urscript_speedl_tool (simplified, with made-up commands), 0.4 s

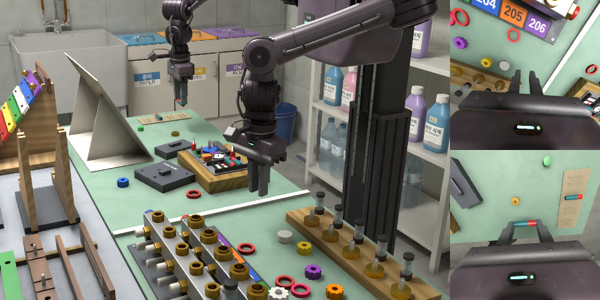R -143 500 1725, 0 100 0, -42 0 91, 47. L 72 504 1061, 0 100 0, -67 0 74, 18. Base. Camera 613, 0 37 93, 100 0 0

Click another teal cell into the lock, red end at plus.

right: speedl(in_tool([0.023, -0.262, 0.000, 0.00, 0.00, 0.00]), a=5)
right: rq_move(169)
left: speedl(in_tool([0.000, 0.000, 0.000, 0.00, 0.00, 0.00]), a=5)
left: rq_move(214)
set_base([0.000, 0.000, 0.000])
